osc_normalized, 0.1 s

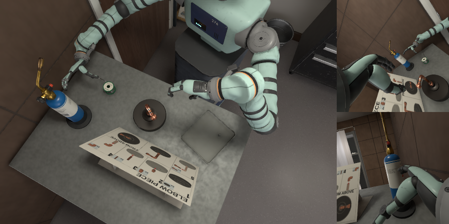R 644 -239 158, 31 88 -37, 92 -18 35, 81, tips 13 -31 89, 17 111 90, 4 110 91. L 468 163 373, 20 -28 -94, -53 77 -35, 53, tips 13 -7 104, 17 -72 105, 3 -72 105. Base. Camera 689 314 979, -23 -22 -95, -68 74 -1

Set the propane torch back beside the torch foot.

[-0.040, 0.032, -0.003, -0.083, -0.081, 0.064, -1.00, 0.000, 0.000, 0.000, 0.000, 0.000, 0.000, 0.000, 0.000, 0.000, -0.002, 0.000, 0.001, 0.000, 0.000, 0.000, -0.30, 0.000, 0.000, 0.000, 0.000, 0.000, 0.000, 0.000, 0.000, 0.000, 0.000, 0.000, 0.000]
